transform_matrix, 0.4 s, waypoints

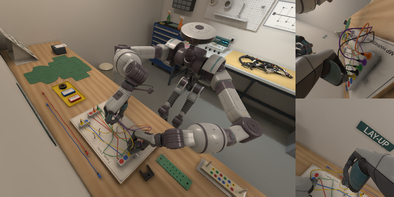R 913 59 253, 14 0 -99, 99 -1 14, 0, tips 23 50 134, 28 64 136, 9 56 78. L 896 162 92, 61 -16 -78, 0 98 -20, 0, tips 21 -48 154, 25 -68 156, 9 -55 79. Base. Camera 1136 402 777, -59 -45 -67, -68 73 11
right matrix: 0.009 0.990 0.138 0.913 1.000 -0.009 -0.003 0.059 -0.002 0.138 -0.990 0.253; gripper: 0.000; thumb: 0.023 0.050 0.134; index: 0.028 0.064 0.136; middle: 0.009 0.056 0.078
left matrix: -0.795 0.003 0.607 0.896 -0.121 0.979 -0.163 0.162 -0.595 -0.203 -0.778 0.092; gripper: 0.000; thumb: 0.021 -0.048 0.154; index: 0.025 -0.068 0.156; middle: 0.009 -0.055 0.079
base: 0.000 0.000 0.000

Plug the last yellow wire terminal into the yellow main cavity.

right matrix: 0.009 0.989 0.150 0.913 1.000 -0.009 -0.003 0.059 -0.002 0.150 -0.989 0.253; thumb: 0.028 0.073 0.120; index: 0.032 0.044 0.121
left matrix: -0.796 0.003 0.606 0.896 -0.119 0.980 -0.162 0.162 -0.594 -0.201 -0.779 0.088; gripper: 0.001; thumb: 0.023 -0.065 0.148; index: 0.028 -0.050 0.149; middle: 0.009 -0.056 0.079
